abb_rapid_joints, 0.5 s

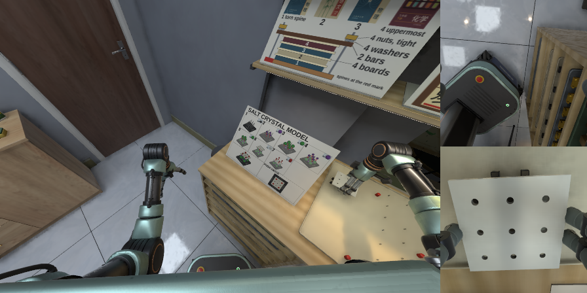R joints 8 58 73 56 -89 -149, 426 -612 826, 0 0 -100, -71 71 0, 92, tips 0 -56 145, 12 53 146, -12 53 146. L joints 13 -4 100 -5 -113 136, 475 213 806, 0 0 -100, 73 -68 0, 126, tips 0 75 145, 12 -74 147, -12 -74 147. Torso joints 701. Base. Camera 131 -5 1459, 65 -3 -76, -4 -100 0
T_ROB_R: MoveAbsJ [8.3,57.5,73.2,56.4,-88.8,-149.2], vmax, fine, tool0;
T_ROB_R: g_MoveTo 92.2;
T_ROB_R: Set_thumb [0.0,-56.4,145.1];
T_ROB_R: Set_index [11.5,52.9,146.3];
T_ROB_R: Set_middle [-11.5,52.8,146.4];
T_ROB_L: MoveAbsJ [12.9,-4.4,100.0,-4.5,-112.9,136.2], vmax, fine, tool0;
T_ROB_L: g_MoveTo 126.1;
T_ROB_L: Set_thumb [0.0,75.1,145.4];
T_ROB_L: Set_index [11.5,-74.1,146.5];
T_ROB_L: Set_middle [-11.5,-74.1,146.5];
Set_torso [700.7];
Set_base [0.0,0.0,0.0];

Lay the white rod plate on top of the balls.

T_ROB_R: MoveAbsJ [24.9,48.5,70.7,43.7,-101.3,-149.7], vmax, fine, tool0;
T_ROB_R: g_MoveTo 77.1;
T_ROB_R: Set_thumb [0.0,-50.2,145.4];
T_ROB_R: Set_index [11.5,48.2,146.4];
T_ROB_R: Set_middle [-11.5,48.0,146.6];
Set_base [-0.1,-0.1,0.0];
